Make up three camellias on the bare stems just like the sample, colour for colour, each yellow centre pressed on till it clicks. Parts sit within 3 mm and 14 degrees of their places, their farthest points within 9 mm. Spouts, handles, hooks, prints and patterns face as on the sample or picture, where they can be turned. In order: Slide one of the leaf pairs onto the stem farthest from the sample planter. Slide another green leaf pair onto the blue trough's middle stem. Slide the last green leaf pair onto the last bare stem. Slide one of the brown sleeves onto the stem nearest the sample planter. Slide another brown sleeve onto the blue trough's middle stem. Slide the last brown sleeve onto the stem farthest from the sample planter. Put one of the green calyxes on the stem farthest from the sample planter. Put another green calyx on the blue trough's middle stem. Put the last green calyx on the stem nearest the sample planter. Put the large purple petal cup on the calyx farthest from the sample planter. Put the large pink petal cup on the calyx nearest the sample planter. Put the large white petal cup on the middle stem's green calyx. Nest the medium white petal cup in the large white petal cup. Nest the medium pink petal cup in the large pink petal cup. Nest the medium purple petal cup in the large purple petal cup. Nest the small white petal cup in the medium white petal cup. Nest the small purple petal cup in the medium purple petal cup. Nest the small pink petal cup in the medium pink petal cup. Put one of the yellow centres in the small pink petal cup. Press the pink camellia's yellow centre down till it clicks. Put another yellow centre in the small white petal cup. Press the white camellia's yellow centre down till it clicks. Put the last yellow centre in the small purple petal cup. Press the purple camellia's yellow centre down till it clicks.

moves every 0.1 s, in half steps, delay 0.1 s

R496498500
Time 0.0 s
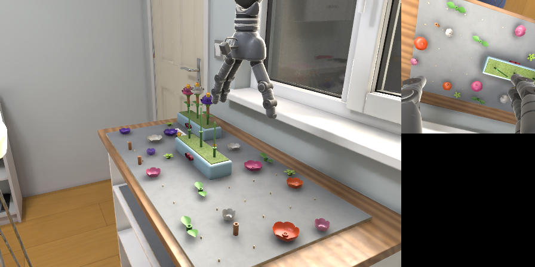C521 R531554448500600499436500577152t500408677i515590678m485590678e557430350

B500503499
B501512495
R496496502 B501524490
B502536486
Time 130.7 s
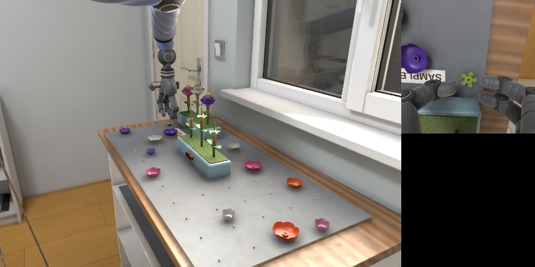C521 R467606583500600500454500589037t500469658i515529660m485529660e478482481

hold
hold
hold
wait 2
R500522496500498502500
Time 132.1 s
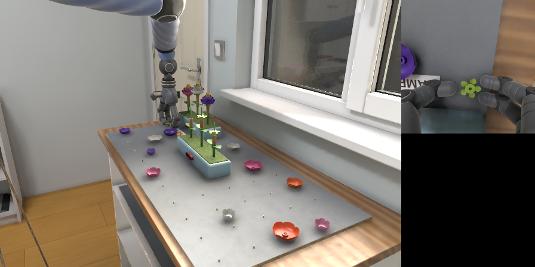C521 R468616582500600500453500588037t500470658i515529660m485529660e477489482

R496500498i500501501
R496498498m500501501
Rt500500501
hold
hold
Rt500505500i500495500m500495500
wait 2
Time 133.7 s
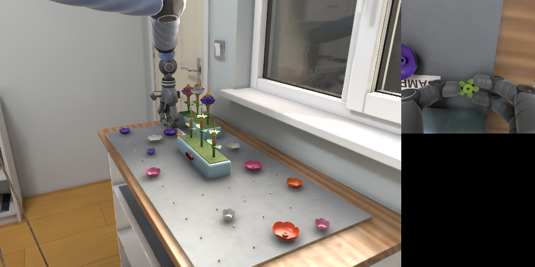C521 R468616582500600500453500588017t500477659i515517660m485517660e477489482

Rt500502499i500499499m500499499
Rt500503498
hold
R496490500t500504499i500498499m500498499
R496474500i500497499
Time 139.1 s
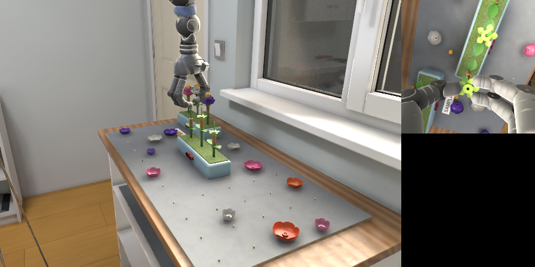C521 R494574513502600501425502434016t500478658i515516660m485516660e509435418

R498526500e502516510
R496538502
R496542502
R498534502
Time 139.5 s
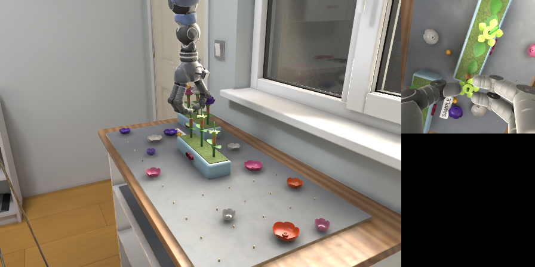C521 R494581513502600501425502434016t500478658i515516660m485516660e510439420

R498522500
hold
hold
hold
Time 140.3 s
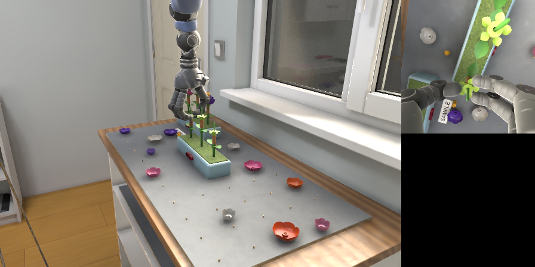C521 R494585513502600501425502434016t500478658i515516660m485516660e510442420

Rt500447521i500551521m500551521
Rt500439512i500562512m500562512
Rt500457503m500545502
Rt500476496
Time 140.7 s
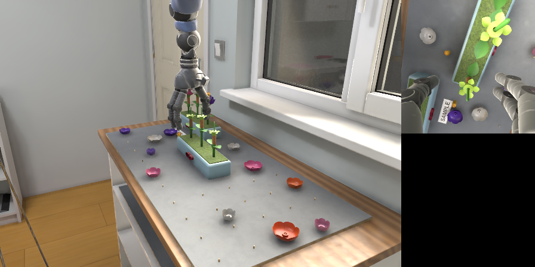C521 R494585513502600501425502434125t500424680i515571682m485571682e510442420

Rt500490497i500512497m500513497
Ri500508498
R496492500t500503499i500499498m500499498
R496472500t500512500i500489499m500490499
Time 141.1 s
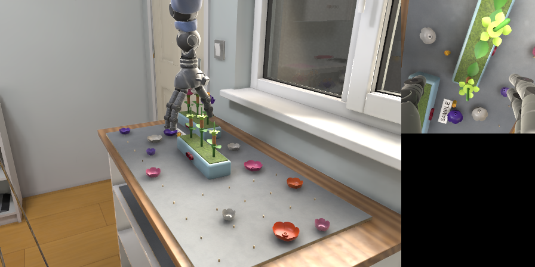C521 R494584513502600501425502434152t500409677i515588678m485588679e510441420

R498446502t500513500m500489500
R496420504500502500500t500512500i500488500m500489500e490452488
R492412508500506500500t500508500i500488500m500489500e488448490
R480446530500518500500t500506500i500487501m500489500e488478520
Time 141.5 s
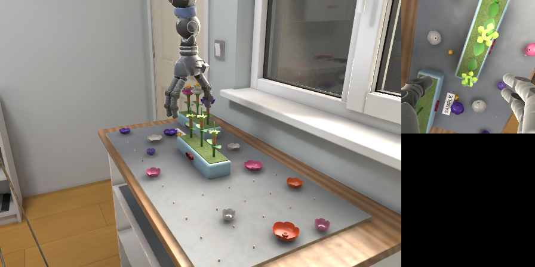C521 R494572513502600502424503435129t500424677i515574678m485576678e509435418

R468492556498530500500t500505500i500488500m500489500
R462526568498534502500t500506500i500488500m500489500
R464534568500536500500t500507500i500489500m500489500
R462536564500536500500t500508500i500488500m500489500
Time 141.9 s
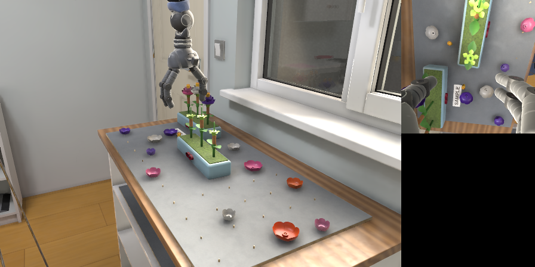C521 R488571524502600500412502453108t500431677i515559678m485562678e506435427

R462536560500536500500t500509500i500488500m500488500
R464540558500534500500t500509500i500495500m500488500e484550564
R464544560502534500500t500509500i500495500m500495500e482550562
R464546560502536500500t500509500i500497500m500495500
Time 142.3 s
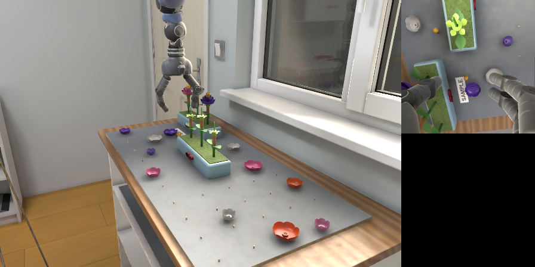C521 R480581539501600500402501481083t500442677i515548678m485548678e502447444

R466548556500536500500t500509500
R470552552500536500500t500509500
R472556548502534500500t500510499i500490499m500490499
R478554536502530500500t500502500i500499500m500499500
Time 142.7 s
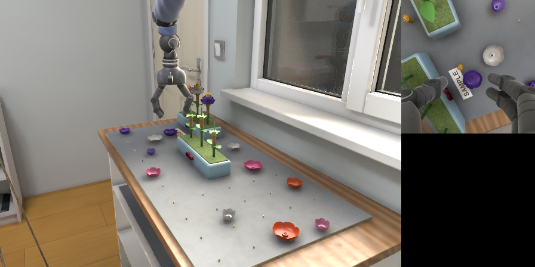C521 R474593550501600499400501508069t500453677i515544678m485544678e498460456

R484546524502526500500t500501500
R490528512502516500500
hold
hold
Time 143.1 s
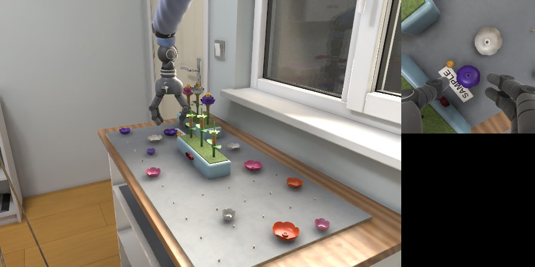C521 R472600554500600500402500521068t500454677i515544678m485544678e496467459

hold
R498520500e498514506
R500542502e496528510
R498550502e496538510
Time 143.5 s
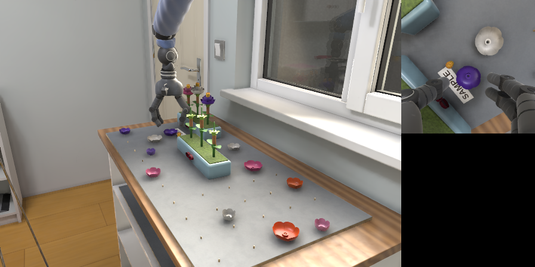C521 R472602553500600500402500520068t500454677i515544678m485545678e496468459

R498544500e496534508
R500520500
R498506500500500500500
R496498500
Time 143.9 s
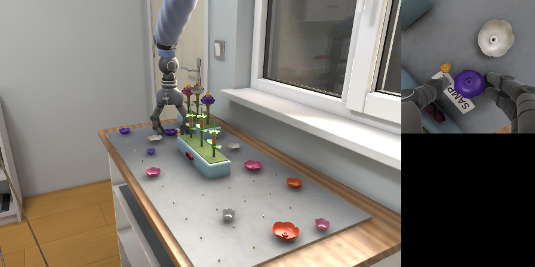C521 R472610554500600500402500520068t500454677i515544678m485545678e495473461

hold
Rt500505500i500496500m500496500
Ri500495500m500495500
Rt500505500i500495500m500495500
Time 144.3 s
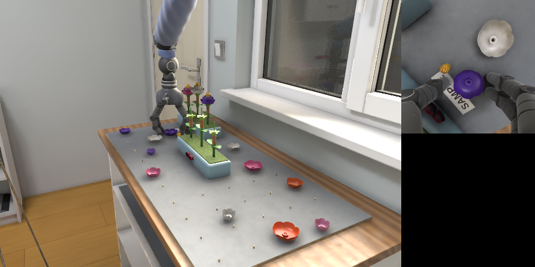C521 R472610554500600500402500520065t500456677i515543678m485543678e495473460

Rt500506500i500495500m500495500
Rt500506500i500495500m500495500
Rt500506500i500495500m500495500
Rt500501500i500495500m500494500
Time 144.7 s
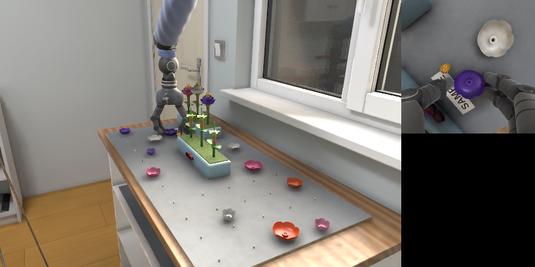C521 R472610554500600500402500520053t500462677i515537678m485537678e495473460

Rt500503499i500498499m500498499
Rt500507498i500497499m500496499
Rt500510498i500496499m500496499
R498496500t500508498
R498482500t500508498i500494499m500494499
R498464500
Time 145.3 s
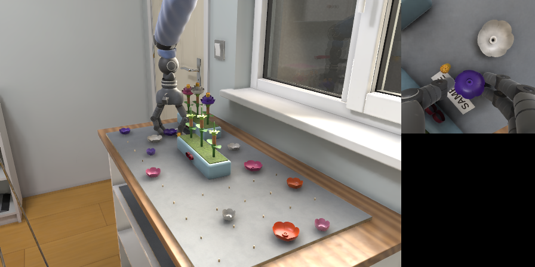C521 R472610554500600500402500520050t500464677i515537678m485537678e495473460

R500438494500494500500
R504418486500488500500
R512408474500484500500e516432466
R516408460500482500500e518432458
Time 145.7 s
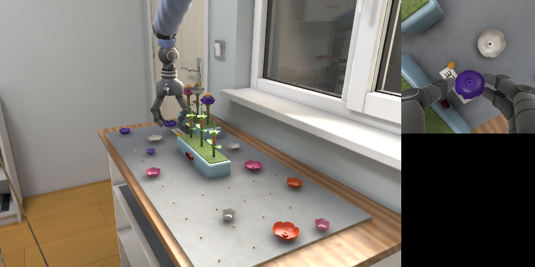C521 R473598552500600500401500516050t500464676i515537678m485537678e497465457

R526412446498482500500e522432444
R530422436498482500500e524442436
R534432428498482500500e526446426
R536438424498484502500e524450422
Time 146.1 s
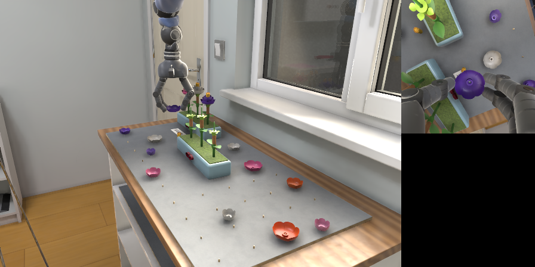C521 R478580541501600501400501503050t500464676i515537678m485537678e502450444

R538444420498484502500e522456420
R540450418498482500500e522460414
R540456416498482500500e520464412
R540462414498484500500e516468412
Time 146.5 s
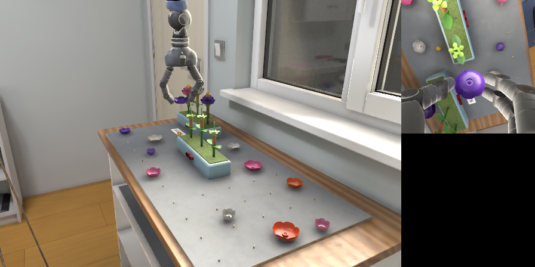C521 R488567522500600501401500488050t500464676i515537678m485537678e509437421

R542466412498484500500e514474408
R542470412498482500500e512478408
R544476410498482500500e510482406
R544480410498484500500e506482408
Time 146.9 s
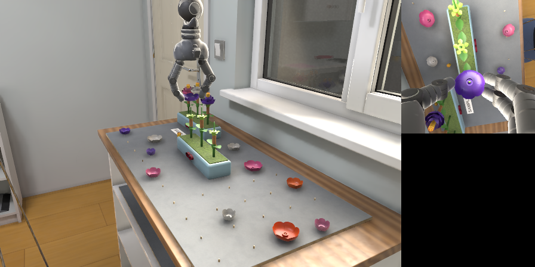C521 R497561505500600501403500477050t500464676i515537678m485537678e511432405

R544488408498484500500
R544494408498482500500
R542506412500482500500
R538520422500486500500e502512426
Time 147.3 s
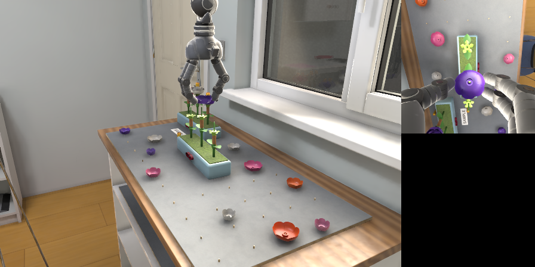C521 R507559485500600500407500464050t500464676i515537678m485537678e512430385

R526532444498488498500
R512534472498492498500
R502522492
hold
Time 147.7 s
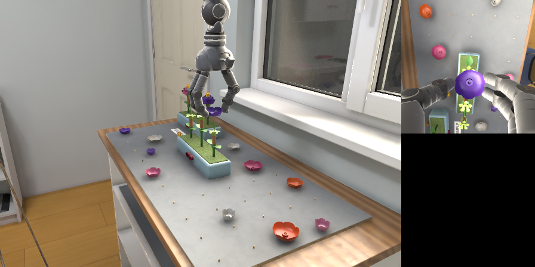C521 R513566472500600500410500456050t500464676i515537678m485537678e513433374

hold
R496496500500500500500
R496498500
R500502500496496504500
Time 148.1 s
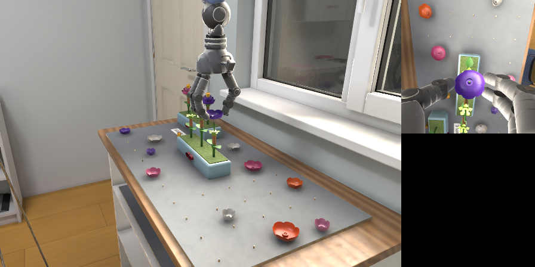C521 R513566472500600500410500456050t500464676i515537678m485537678e513433374

R502504502492492506500
hold
hold
hold
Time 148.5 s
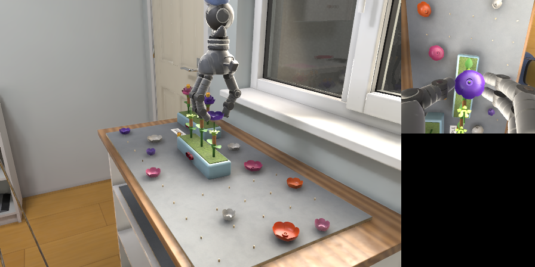C521 R514567472497600497412496453050t500464676i515537678m485537678e513433377

hold
hold
R498504502498500502500
R500508502
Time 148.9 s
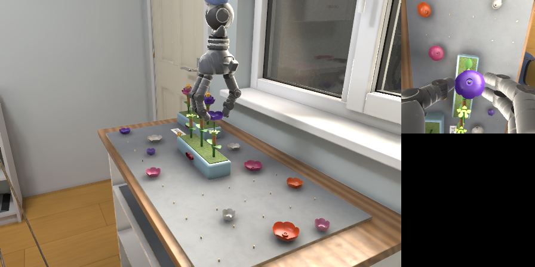C521 R514567472497600497412496453050t500464676i515537678m485537678e513434377

R500510502
R498510502
R496518500t500506499
R496526500
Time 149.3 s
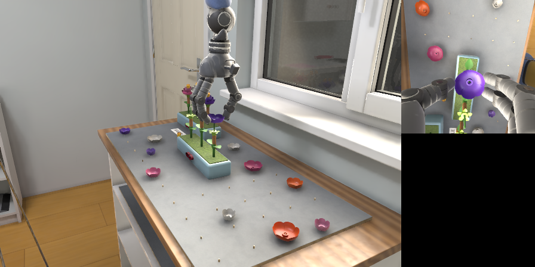C521 R514570472496600496412495453050t500464676i515537678m485537678e514436378

R496530500
R498524500
R498512500
hold
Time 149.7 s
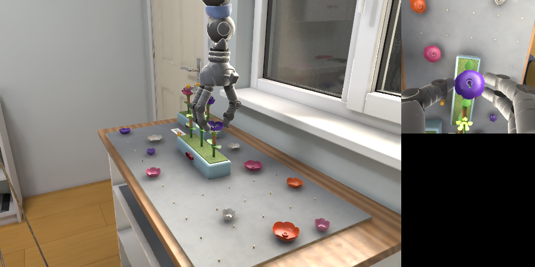C521 R514575472496600496412495453050t500464676i515536678m485537678e514439379

hold
Rt500505499i500496499m500495499
Rt500502500i500499500m500498500
Rt500499500i500501500m500501500
Rt500498500i500502500m500502500
Rt500497500i500503500m500504500
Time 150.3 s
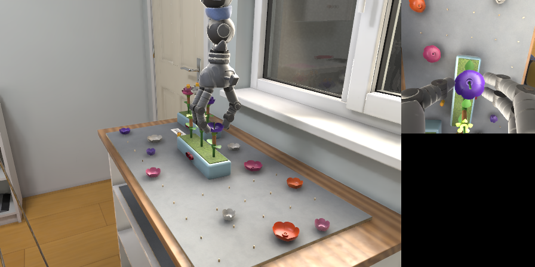C521 R514576472496600496412495453052t500463677i515537678m485538678e515439379

Rt500496500i500505500m500504500
Rt500492500i500507500m500508500
Rm500505500
hold
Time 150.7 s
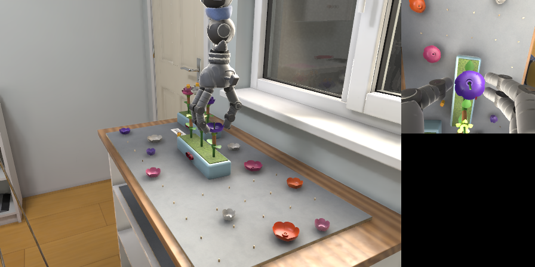C521 R514576472496600496412495453063t500457677i515543678m485543678e515439379

hold
R496494502t500499500e498494506
R496474502e496484500
R500452502e494476492
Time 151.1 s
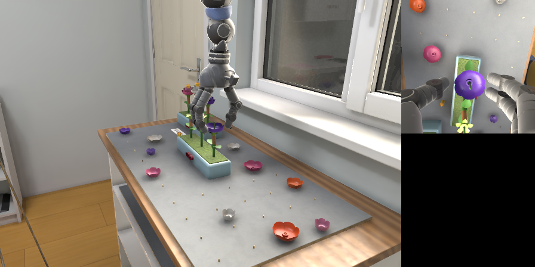C521 R514576472496600496412495453068t500454677i515545678m485545678e514439379

R516432502
R536426506
R562436510500500498500
R580460512
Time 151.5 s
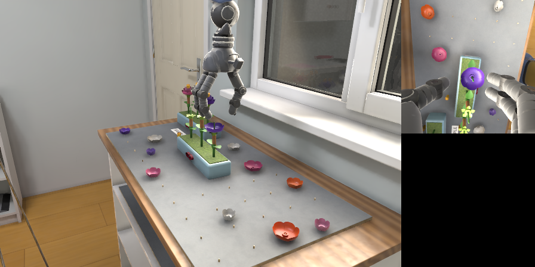C521 R520561473497600496412495453068t500454677i515545678m485545678e512430377

R586496514502500498500e502506520
R580532514e508524526
R564562510502500496500e514546526
R544580506e516556522
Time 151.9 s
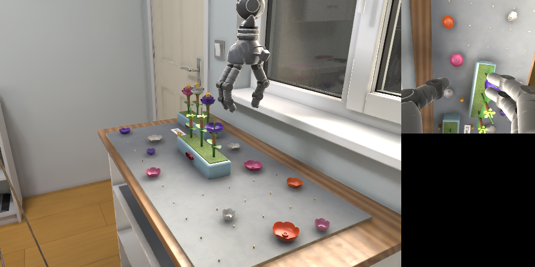C521 R536562475497600497412496452068t500454677i515545678m485545678e512432381

R526590504502500496500e516562520
R516594504e516570516
R510600502502500496500e518594502
R504596502504500496500e516594498
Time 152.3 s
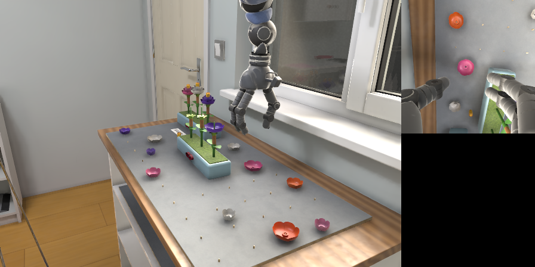C521 R544583476498600498412497452068t500454677i515545678m485545678e517449386

R500582500e510570502
R498562500
R496532502
R494508502
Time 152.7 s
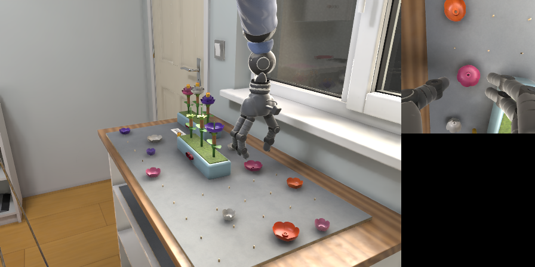C521 R545599476499600499412499452068t500454677i515545678m485545678e518458386

hold
hold
R498518500502500498500
R498540500
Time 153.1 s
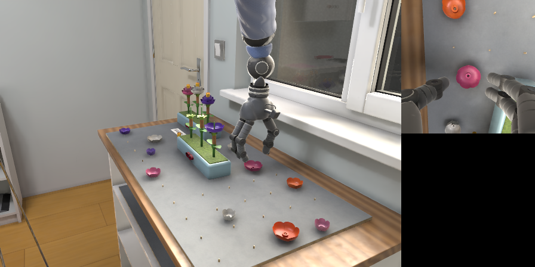C521 R545600476499600500412499452068t500454677i515545678m485545678e518459386

R496546500
R496536502
R496520502
R498504500
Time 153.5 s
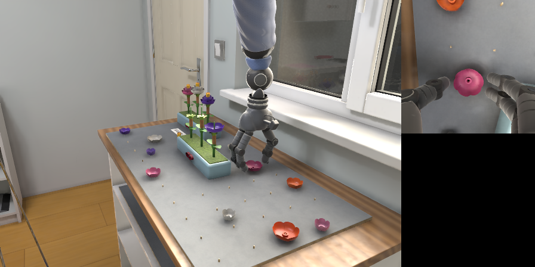C521 R545609477500600500412500452068t500454677i515545678m485545678e518465387

hold
hold
Rt500504500i500496500m500496500
Rt500505500i500495500m500495500
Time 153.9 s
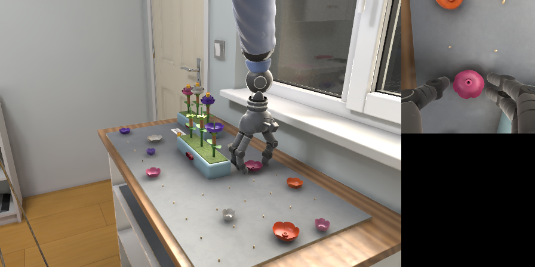C521 R545610476500600500412500452068t500454677i515545678m485545678e518466387

Rt500505500i500495500m500495500
Rt500505500i500495500m500495500
Rt500505500i500495500m500495500
Rt500505500i500495500m500495500
